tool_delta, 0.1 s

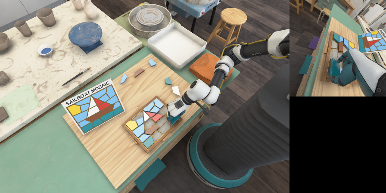R 146 867 355, -1 100 -1, -91 -1 -42, 30, tips 15 15 124, 15 75 125, 7 45 63, -10 42 56, -22 41 51. Base. Camera 924, -1 87 49, 100 1 0

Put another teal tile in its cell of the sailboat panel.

R500501500500500500485t501514498i501487497m500500500r500500500l501499501 B500500500
